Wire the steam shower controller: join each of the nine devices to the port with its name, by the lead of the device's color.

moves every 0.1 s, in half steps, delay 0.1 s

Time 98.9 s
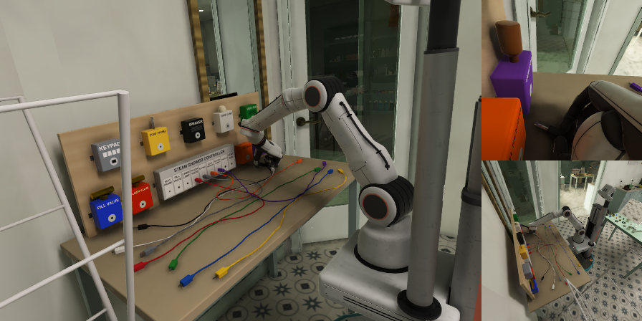C517 R518621606476590536590507543001t524550654i526583656m509562595r486558585l470557577e562528486

Rm500500496r499501496l500501497
R502498498m500501497r499501497l500501497
R510486490m500502498r499502498
R523470481
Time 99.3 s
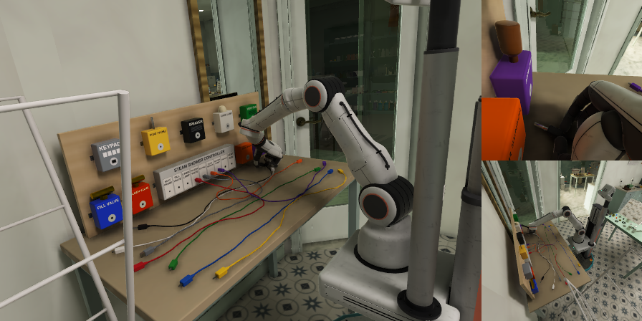C517 R519621605476590536590507543001t524550654i526583656m509563590r486559581l469559573e562527485

R538456466t501505498m500501499r500502498l500501499
R549452449m500501499
R552448432498498502500t501506497i501493497
R543446420496494503500t501508497i502492496
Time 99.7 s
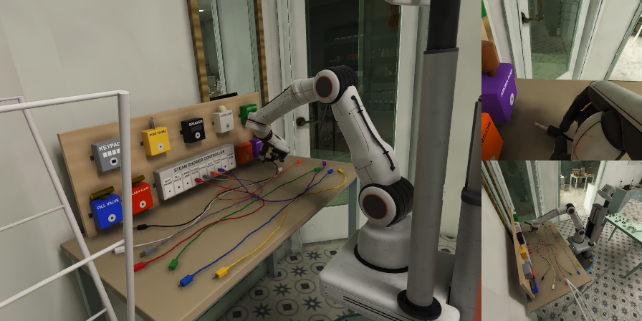C517 R528611595475590536590508544002t525550654i526583656m509564589r486561579l469560572e571518473

R523450410497488505500t501509496i502491495
R499458404495482507500t501510496i502490495
R475470405493478507500t501511495i501489494
R454480411491476508500
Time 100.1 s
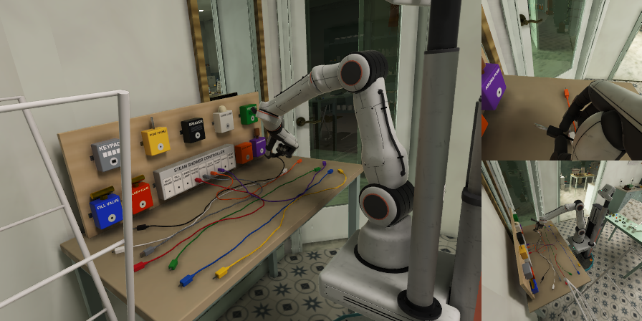C517 R528602575466589531583513554001t524551653i526583656m509564589r486561579l469560572e583511455

R435492419491476508500t501512495i502488494
R427502429491476508500
R415514442489474508500
R406520458489474508500
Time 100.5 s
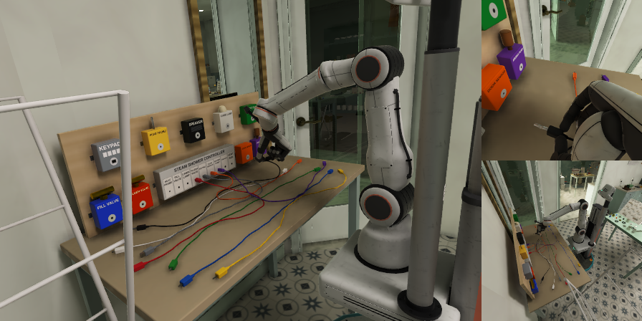C517 R512602560457588520572520566001t524551653i526583656m509564589r486561579l469560572e586510450

R405526483491478506500
R409528504493484506500
R424524519495490505500
R448516525
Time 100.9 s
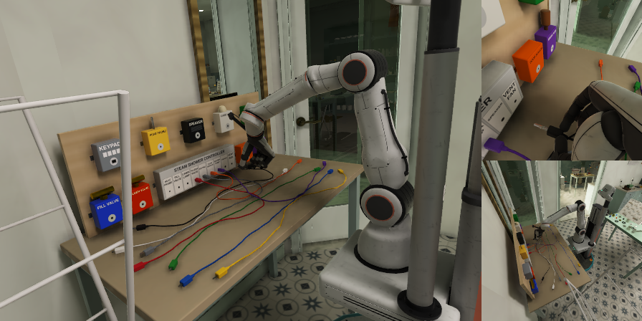C517 R493608559453588510563526573001t524551654i526583656m509564589r486561579l469560572e577513457

R473508518
hold
Rt501510496i502489495
Rt501506498i501493497m500500499r499501499
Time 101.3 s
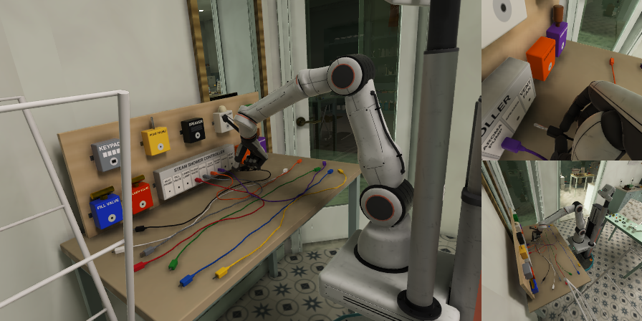C517 R489609561452587510563526573001t524551654i526583656m509564589r486561579l469560572e574514460

Rt501505499i501494498
Rr500501500
hold
hold
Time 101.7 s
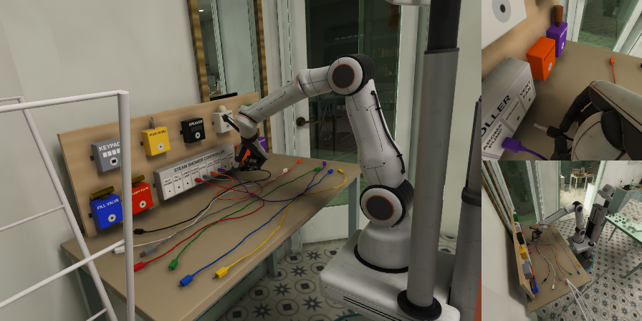C517 R489609561452587510563526573001t524551654i525583657m509564588r486561579l469560572e574514460

R495496503
R484494511502500502500
R479494517503502504500
R479496517503502504500
R482496514
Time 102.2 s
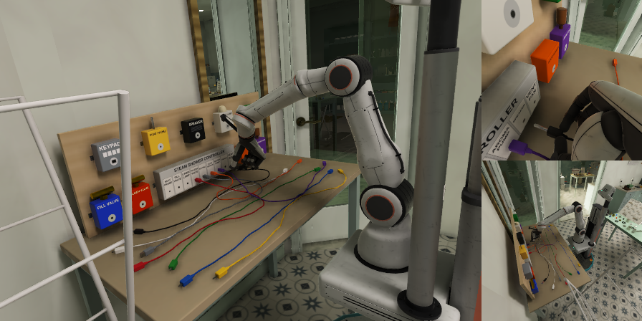C517 R486608564451586511563526573001t524551654i525583657m509564588r486561579l469560572e571515462

R486498511
R490498510
R490498510
R493498507
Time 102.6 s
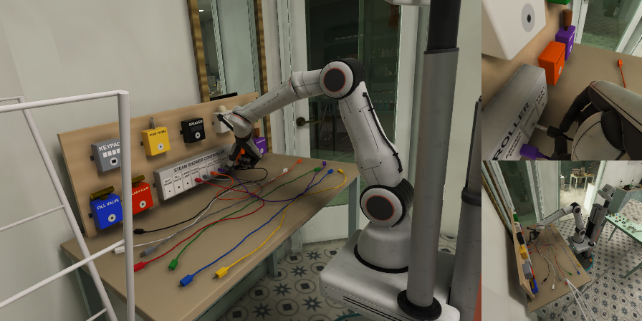C517 R483608567451586512563526573001t524551654i525583657m509564588r486561579l469560572e569516465

hold
hold
hold
hold
R496498503t501507497i501492496m500500501
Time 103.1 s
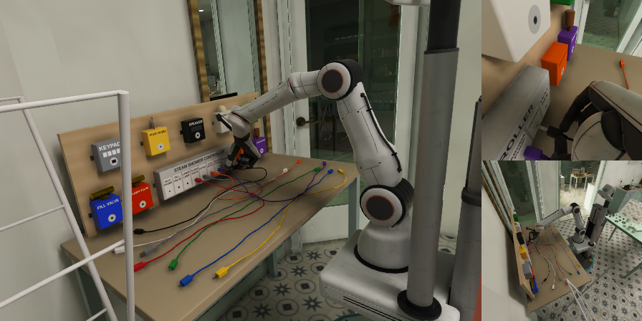C517 R482608567450586512563526573001t524551654i525583657m509564588r486561579l469560572e568516465

R491498506t501509496i502490495
R489498508
R489496508
R488498511t502511495i502488494
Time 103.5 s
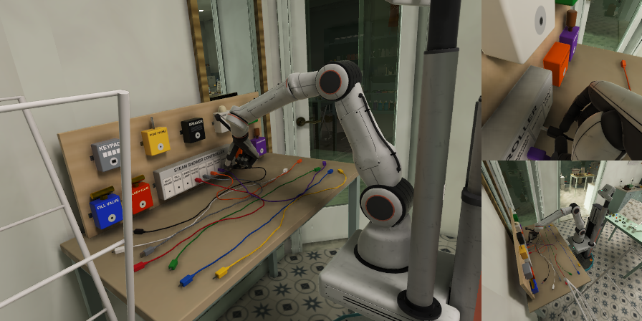C517 R480608569451586512563526573001t524551654i526582657m509564589r486561579l469560572e567517466

R486498511t502513494i502486493
R486498509t503515493i503485492
R484496509t503517492i503483490
R482496512t504519491i504481489
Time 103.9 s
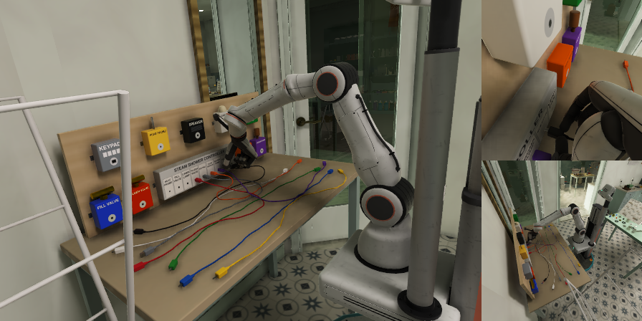C517 R478608570451586512563526573001t523551654i525583657m509564589r486561579l469560572e565518468

R482496512t504520491i504480489
R486498509
hold
hold
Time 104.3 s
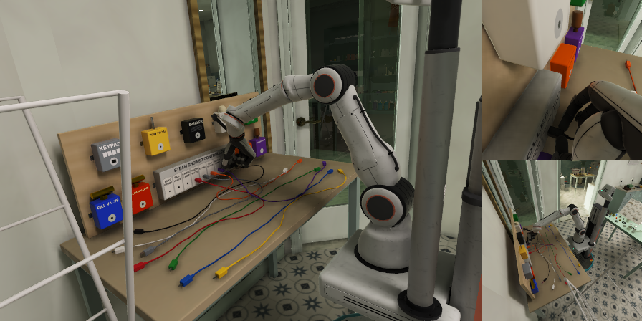C517 R477608572451586512564526572000t523552654i528583657m509564589r486561579l469560572e564519469

R495496503t503517492i501481489m500499501r500499501l501499501
R498498500502498500500t502507496i500490494m500498507r500499502l501498505
R500498500t501496500i499502499m500499508r500498507l501497509
Rt501493501i498506500m500498511r500498508l501497510
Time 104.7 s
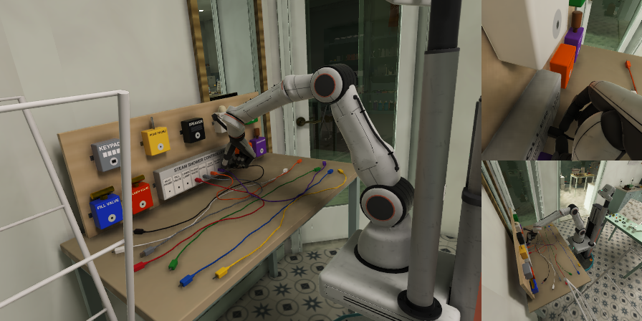C517 R477608572450586513564526573000t523551653i527583656m509562594r486560582l469558575e564519469

Rt501492501i498507500m500499510
R500498500i498505500r500500503
Rt500499500i499501500r500500503l501500502
Ri500499500
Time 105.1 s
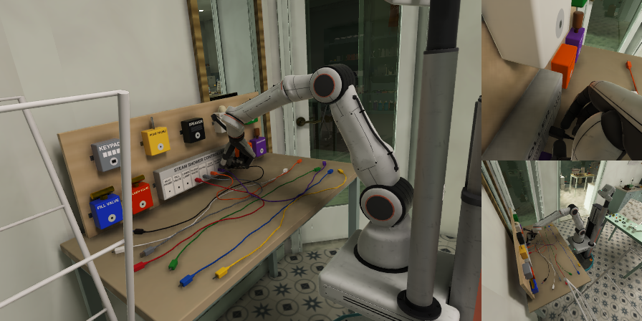C517 R477608572451586512563526573011t524543654i525590656m509561605r486559589l470555584e564519469

Rr500500503
Rr500499502
R504498499
Rr500499501
hold
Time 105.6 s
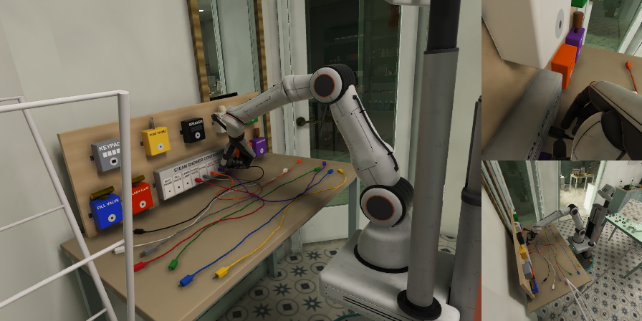C517 R477608572451586512563526573010t524544654i525590657m509561605r486558593l470555585e564519469

hold
R513484491t500496500i500504500
R525468481
R543454469500504500500
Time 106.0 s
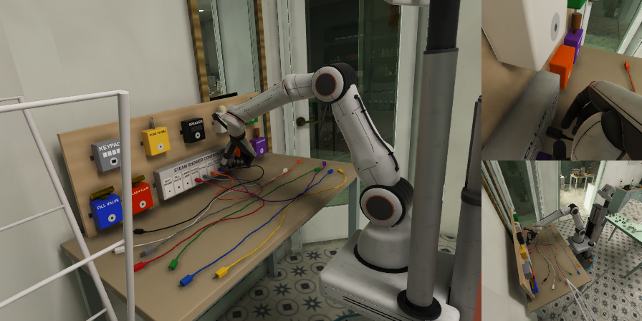C517 R479605570450586513563526573014t524541654i525593657m509561605r486557593l470555585e567517466

R558452464502510498500
R562456465503522495500
R561464469503530495500
R559474478503534493500
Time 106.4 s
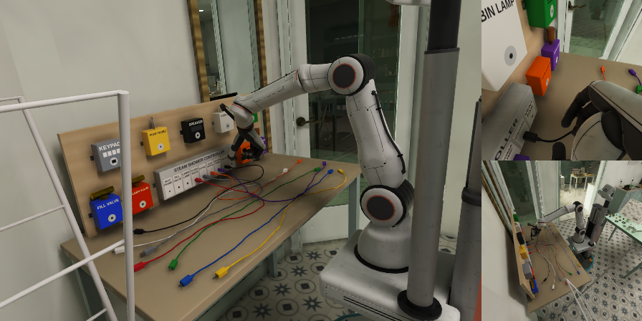C517 R492596563454586521573523564016t524540654i525594657m509561605r486557593l470555585e575513458

R560480484502536491500
R559486488502536491500
R560488494502536491500
R562492502500536492500
